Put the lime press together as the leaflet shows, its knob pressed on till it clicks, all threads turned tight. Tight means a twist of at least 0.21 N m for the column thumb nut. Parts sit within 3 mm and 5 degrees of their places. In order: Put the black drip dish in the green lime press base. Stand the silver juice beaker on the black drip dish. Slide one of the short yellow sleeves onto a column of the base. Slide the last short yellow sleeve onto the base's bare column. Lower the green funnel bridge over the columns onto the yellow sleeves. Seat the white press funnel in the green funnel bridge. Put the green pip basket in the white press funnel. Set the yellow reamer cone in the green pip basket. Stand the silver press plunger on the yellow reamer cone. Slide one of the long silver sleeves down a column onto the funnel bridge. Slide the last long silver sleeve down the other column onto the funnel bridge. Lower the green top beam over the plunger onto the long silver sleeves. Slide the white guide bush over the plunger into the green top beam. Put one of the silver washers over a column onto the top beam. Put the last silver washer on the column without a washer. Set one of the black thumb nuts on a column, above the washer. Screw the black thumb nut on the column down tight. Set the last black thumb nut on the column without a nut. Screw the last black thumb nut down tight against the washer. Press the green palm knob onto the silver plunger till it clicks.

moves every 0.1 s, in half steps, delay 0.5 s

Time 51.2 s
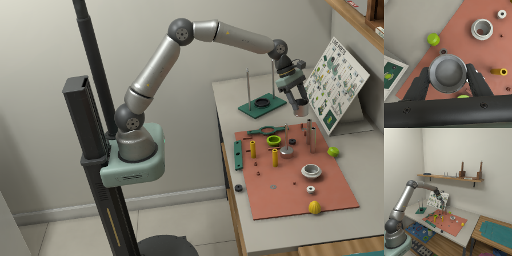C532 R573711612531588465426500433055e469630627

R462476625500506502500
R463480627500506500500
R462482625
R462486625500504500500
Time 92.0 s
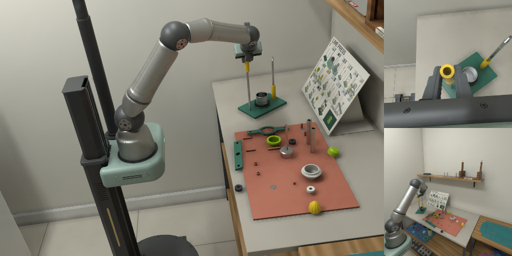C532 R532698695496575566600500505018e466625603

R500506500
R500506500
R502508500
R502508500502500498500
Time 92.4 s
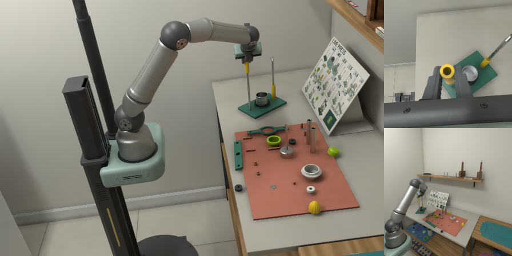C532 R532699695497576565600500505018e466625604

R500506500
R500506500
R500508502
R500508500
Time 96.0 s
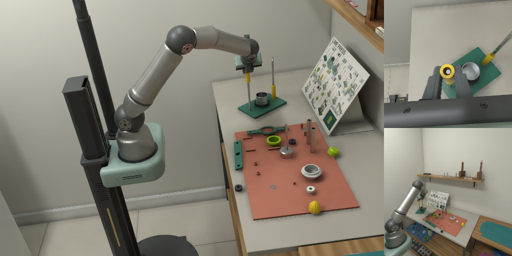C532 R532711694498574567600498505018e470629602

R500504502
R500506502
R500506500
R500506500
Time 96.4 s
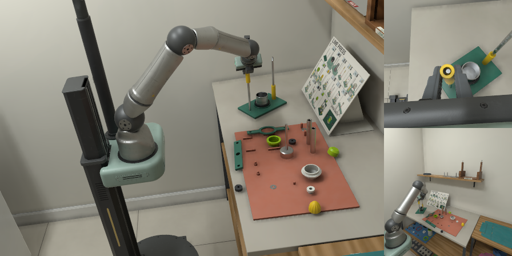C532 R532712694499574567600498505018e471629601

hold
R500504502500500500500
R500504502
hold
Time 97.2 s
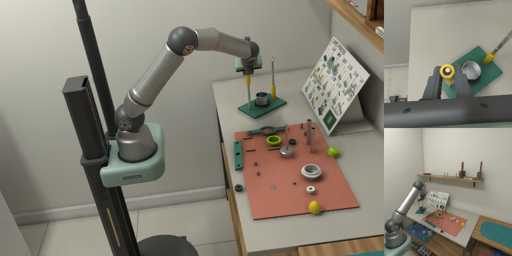C532 R532713694498574567600498504018e472630601

hold
hold
hold
hold
R500500500502500502500
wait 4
R500500502500500498500
hold
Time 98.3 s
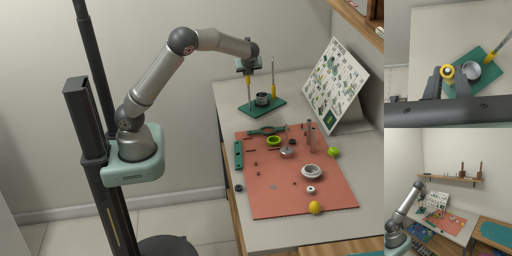C532 R532713694498574568600499504018e472630601

hold
R502500500
hold
hold
R500500500500502500500
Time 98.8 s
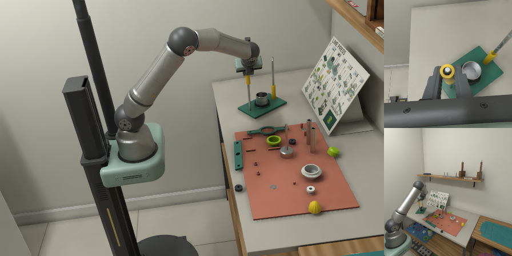C532 R532713694498574567600498504018e472630601

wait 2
R500526500
R500556500
R500574500498498500500
R500580500
R500582502498500500500
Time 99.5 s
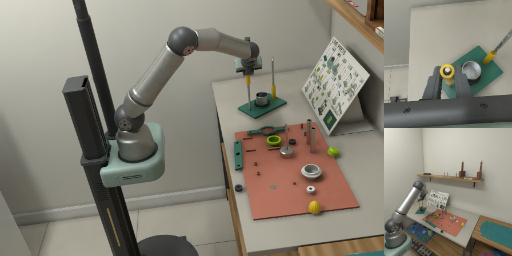C532 R532713694499574568600499504018e472630601

R500582502498502502500
R500578500
R500570500498500500500
R500550500
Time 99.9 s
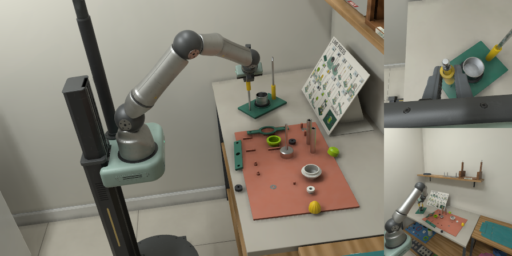C532 R532723694498574567600499504018e476634601

R500528500
R500512500
hold
hold
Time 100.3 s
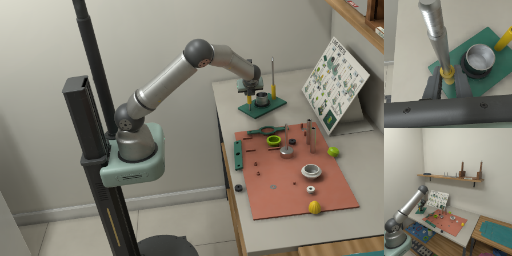C532 R532741695498575566600500504018e485644601

R500500500500500500522
hold
hold
hold
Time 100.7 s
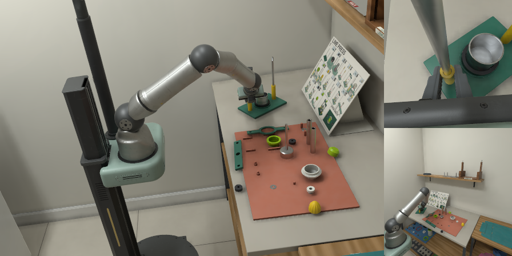C532 R532749695498575566600500504018e488648601

R500498496
R500480478
R503460452496502502500
R507454425481520511500
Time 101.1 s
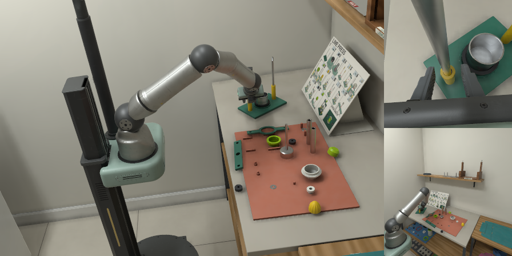C532 R532749695498575566600500504040e488648601

R512460413465540520500
R514474413457552521500
R516488413455558519500
R516496417455562515500
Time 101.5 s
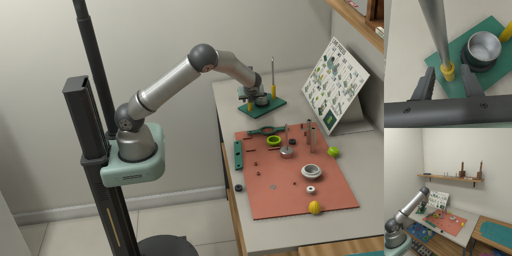C532 R532746691498575566600500504040e487647600

R516500417457564509500
R516502413456564503500
R516500411460564499500
R515498419468552494500
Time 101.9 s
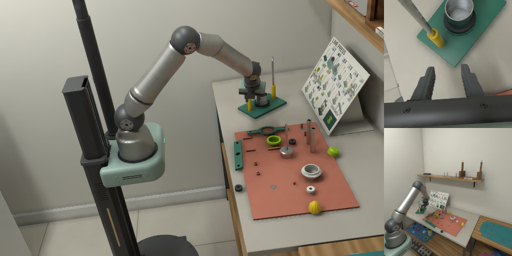C532 R535739672504590544595510471040e474631607

R511498431476536494500
R507500459486520495500
hold
hold
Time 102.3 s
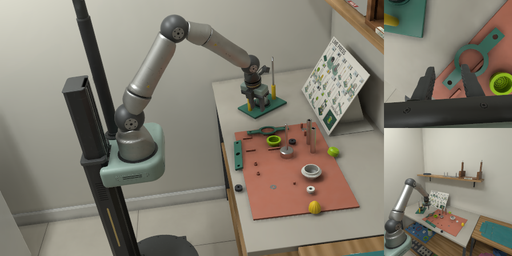C532 R538739654511599510570499429040e465625622

hold
R511524513500500500540
R522552525498500500540
R526570524498500500540
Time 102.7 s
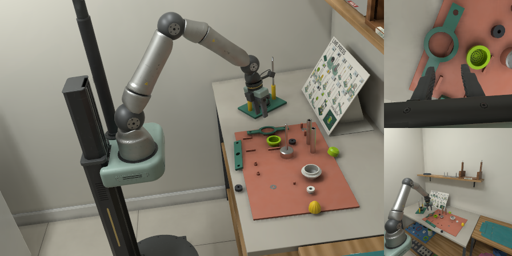C532 R540738642515599493552486416040e462625628

R521574515498500500522
R512568505
R508560499
R504540496
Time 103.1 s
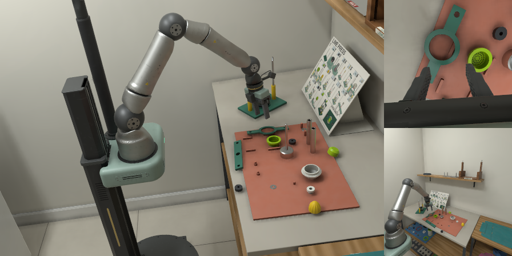C532 R542742644515599493552486416070e463626630

R502524496
R500512498
hold
hold
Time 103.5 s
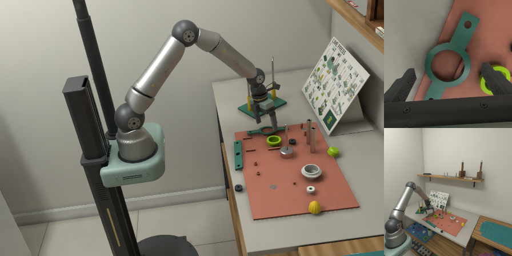C532 R546757646515598491552485416102e472636635

hold
R500498500500500500497
hold
R500500500
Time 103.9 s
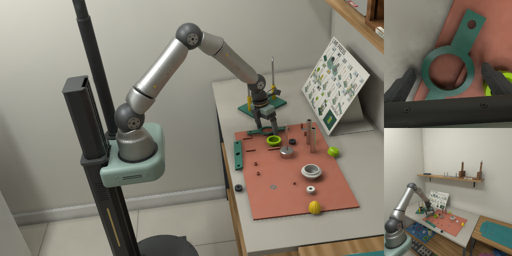C532 R546762646515598491552485416102e476639636

R500500500500500500497
hold
R500500500500500500497
hold
R500500500500500500497
hold
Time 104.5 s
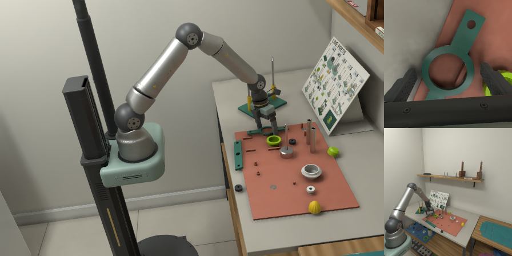C532 R546762646515598491552485416096e476639636

R500500500500500500497
hold
R500500500500500500497
hold
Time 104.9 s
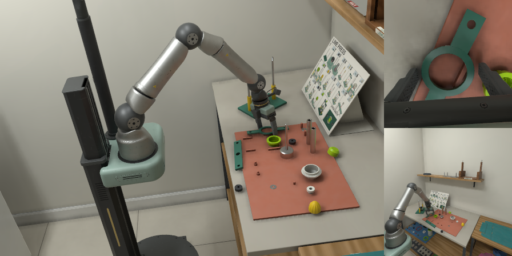C532 R546762646515598491552485416090e476639636

R502500498500500500497
hold
R502500496500500500497
hold
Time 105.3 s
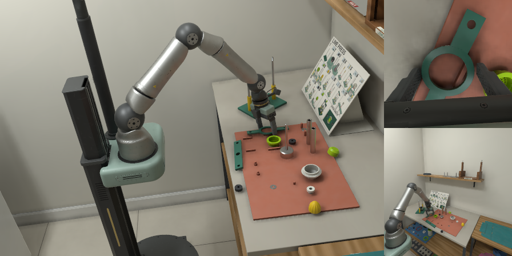C532 R546762646515598491552485416085e476639636

R502500494500500500497
hold
hold
hold
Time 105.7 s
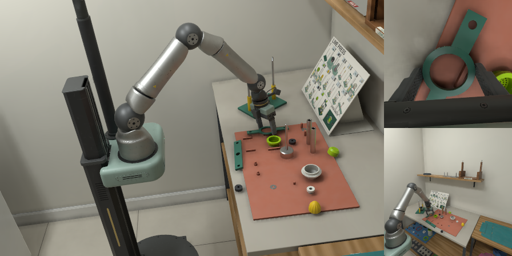C532 R546762646515599492552485416080e476639636

hold
R502498494498500498490
R502498494498500498490
R502500494498500500490
hold
R504482494498498500500
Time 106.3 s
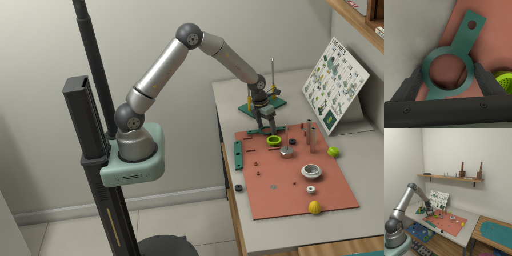C532 R546762646515599492552486416079e476639635

R503450492496496498500
R504416504498492500500
R502392534502488502500
R504380552504482504500
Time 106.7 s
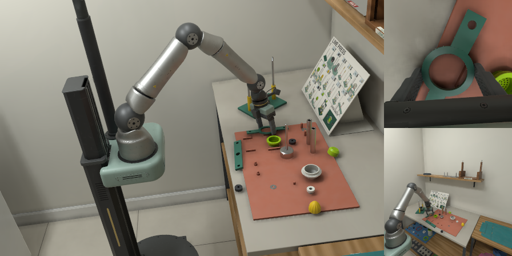C532 R546762646515599492552486416079e476639636

R502378564506476506500
R505382568508474505500e474476494
R505386572508474503500
R504388582510472503500
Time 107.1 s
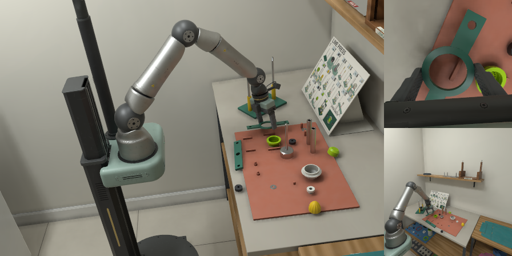C532 R546752646515598492554485417079e472634634

R504394588510472503500
R505408598508472501500
R502426612508474501500
R500454614508480501500
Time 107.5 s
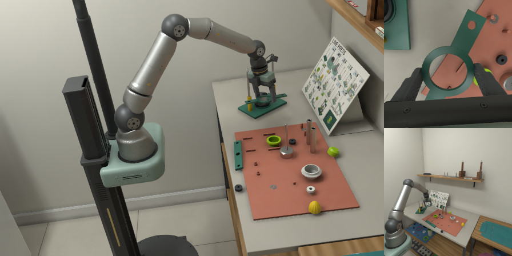C532 R547726659513599498568490427079e464627631

R501486606506484500500
R500512582506488500500
R499532548504492500500
R501530518
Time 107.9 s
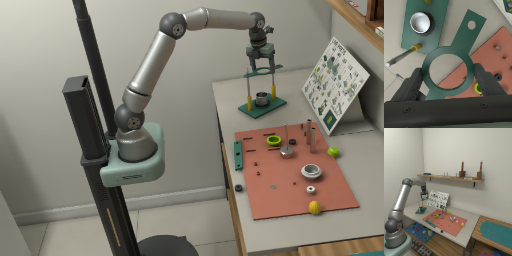C532 R548702678510599508582496443079e463627633

R500516506
hold
hold
hold
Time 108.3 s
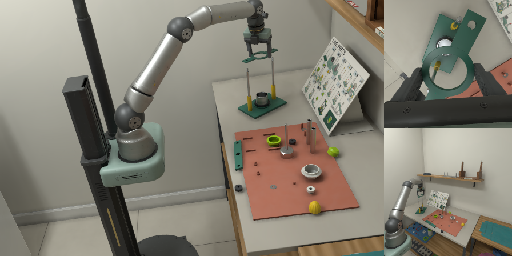C532 R548698701508599513589499454079e468635642

R500502500
R500506500502500500500
R498510500
R498510500
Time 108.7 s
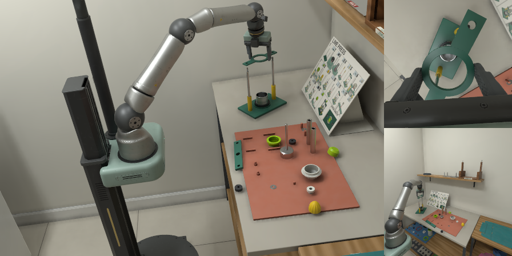C532 R548702704508599514589499455079e469637643

R500510500
R500510500
R500510500
R500510500
R500510500
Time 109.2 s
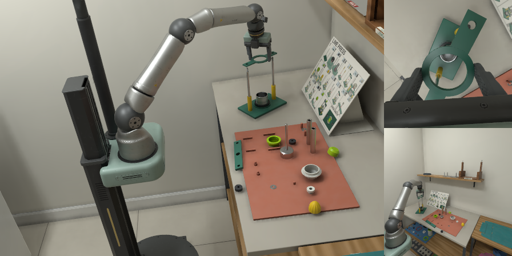C532 R548703704508599515589499455079e469636643

R500510500
R500510500
R500510500
R500510498
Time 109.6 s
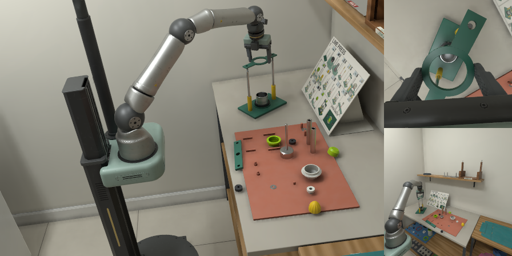C532 R548706704508599515589499455079e470637643

R500510498
R500510500
R500510500
R500506500
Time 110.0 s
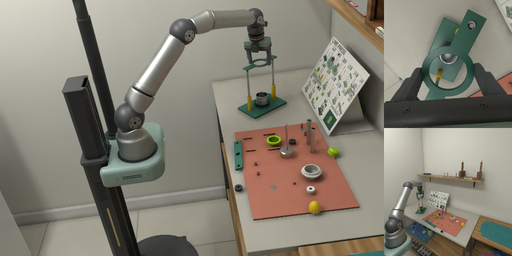C532 R548708704508599515589499455079e470637643

R500502500502500500500
hold
hold
R498532500
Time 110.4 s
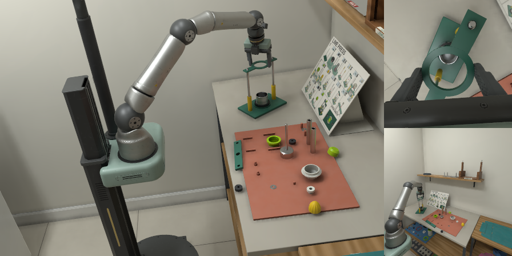C532 R548711704508599515589499455079e470637643

R498564500
R500586500498502502500
R500608500
R500614504
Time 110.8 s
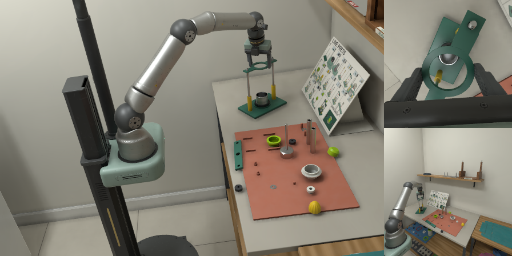C532 R548711704508598516589500455079e470637643

R500608504
R500586504496500502500
R506504504500500500500
hold
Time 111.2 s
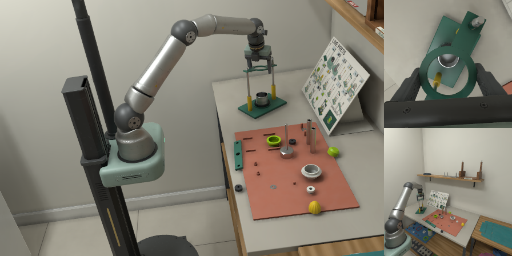C532 R547720703508598516590499456079e472639643

R500458500
hold
hold
hold
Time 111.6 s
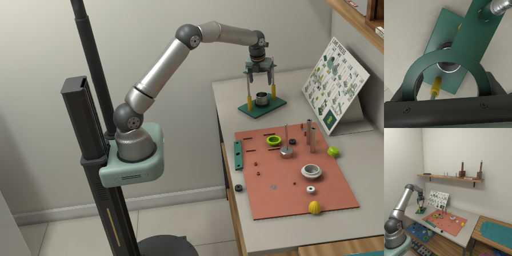C532 R547737703506599514590501455078e476645646

hold
R502502502
R502508502
R502512502
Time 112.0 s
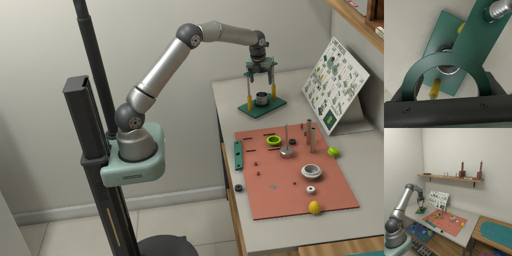C532 R548732704507598516590500455078e474642644

R502512502498500502500
R502510502
R502512502
R502512502
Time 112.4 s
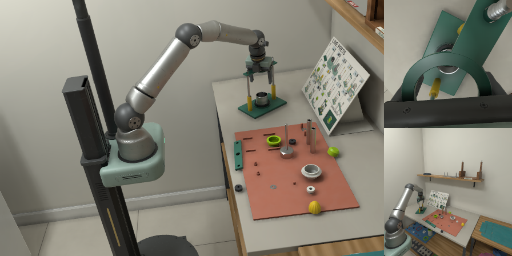C532 R548731704508598516590500455078e475642644

R502512502500500500500
R502512502
R502512502
R502512502
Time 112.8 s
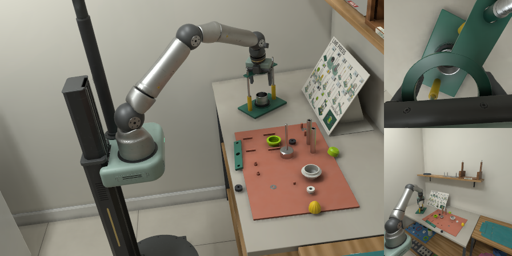C532 R548734704507598516590501456078e475643645

R502512502
R502512502
R502512502
R502512502
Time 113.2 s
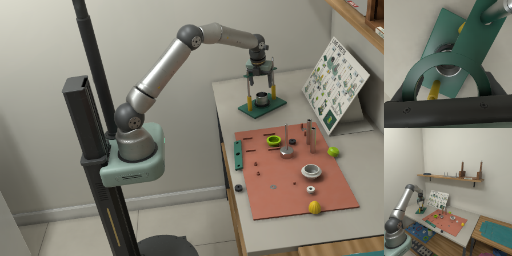C532 R548736704507598516590501456078e476644645

R502512502
R502512502
R502512502
R502512502
